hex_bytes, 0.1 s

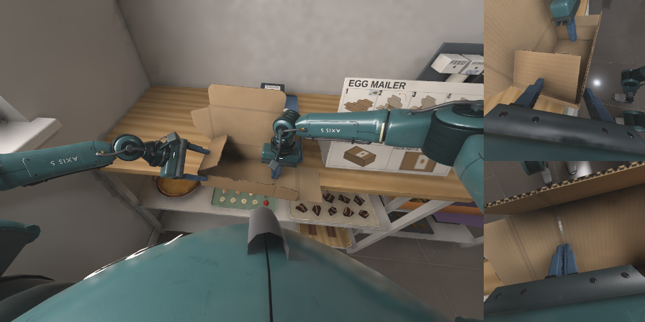R 117 500 359, -2 100 -7, -98 -1 17, 2. L -117 431 347, 74 62 24, -2 38 -92, 77. Base. Head 6 50. Camera 1355, 0 76 65, 100 0 0

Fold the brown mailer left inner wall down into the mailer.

800800800800800800FFF81F80083B7CA71180A544800800800800800
